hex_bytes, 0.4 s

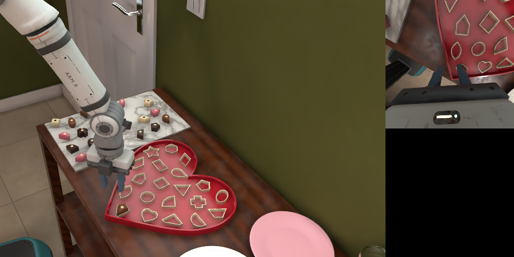R -152 808 741, 1 100 0, 97 -1 -25, 36. Base. Camera 1657, 5 63 78, 100 -8 0

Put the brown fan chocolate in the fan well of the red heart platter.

B1534C7E781180CFF5ABB800800800
